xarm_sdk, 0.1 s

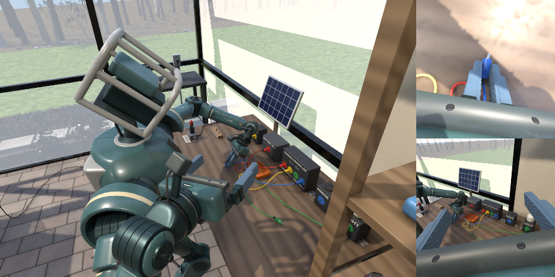R 273 -206 1283, 52 85 -7, 84 -50 18, 110. L 311 387 834, -52 -15 -84, -29 96 1, 12. Base. Camera 265 -578 1575, -4 85 -52, 100 1 -6
right.set_servo_cartesian([273.2, -206.0, 1283.4, 111.2, -78.9, 127.6])
right.set_gripper_position(850)
left.set_servo_cartesian([311.4, 387.4, 833.7, 179.1, -32.9, -162.6])
left.set_gripper_position(96)
base.move(0.0, 0.0, 0.0)

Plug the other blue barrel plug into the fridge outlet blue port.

right.set_servo_cartesian([273.3, -205.9, 1283.4, 111.2, -78.9, 127.5])
left.set_servo_cartesian([304.3, 400.6, 849.6, 179.3, -33.4, -154.5])
left.set_gripper_position(0)
